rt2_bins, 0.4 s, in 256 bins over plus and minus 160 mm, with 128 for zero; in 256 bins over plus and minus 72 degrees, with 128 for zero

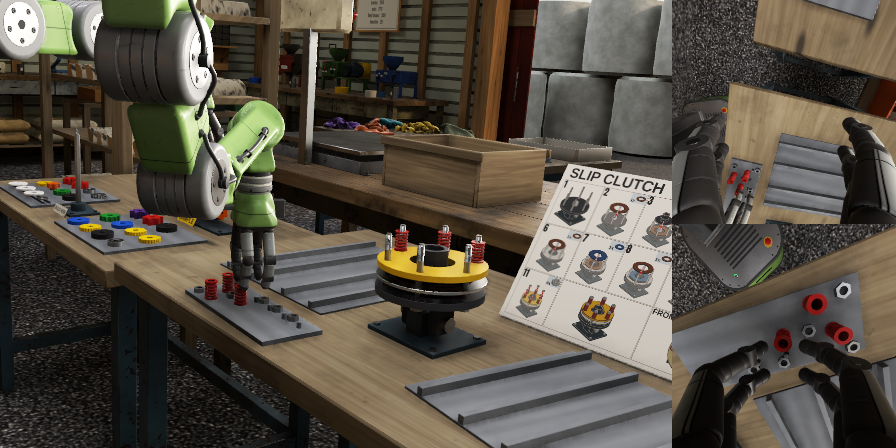R 477 -38 875, 0 0 -100, 62 78 0, 33, tips 18 -25 146, 18 25 147, -18 25 146, -18 -25 147. L 659 279 1034, 0 0 -100, 99 -13 0, 126, tips 19 74 147, 18 -74 147, -18 -74 146, -18 74 147. Base. Camera -482 -799 1250, 83 52 -22, 54 -84 6

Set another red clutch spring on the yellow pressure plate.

0 128 127 116 128 128 128 186 128 128 128 128 128 128 128 128 128 128 128 128 128 128 128 128 128 128 0 128 128 128 128 128 128 128 128 128 128 128 128 128 128 128
